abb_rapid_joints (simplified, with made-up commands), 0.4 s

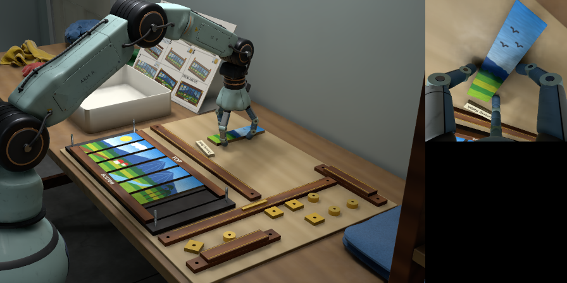R joints -10 44 63 -1 61 100, 603 114 824, 0 1 -100, 0 -100 -1, 79, tips 0 -48 147, 41 24 146, -41 23 146. Torso joints 177. Base. Camera -339 -1172 1561, 51 75 -43, 83 -56 2
MoveAbsJ [-10.2,44.3,63.4,-1.4,61.4,100.4], v10, fine, tool0;
g_MoveTo 79.1;
Set_thumb [0.0,-47.9,146.8];
Set_index [41.0,23.7,146.4];
Set_middle [-41.1,23.5,146.3];
Set_torso [177.1];
Set_base [0.0,0.0,0.0];

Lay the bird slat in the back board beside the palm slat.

MoveAbsJ [-10.0,44.5,63.6,-1.1,61.1,100.1], v10, fine, tool0;
g_MoveTo 58.8;
Set_thumb [0.0,-41.0,146.8];
Set_index [37.0,21.7,147.3];
Set_middle [-37.1,21.5,146.8];
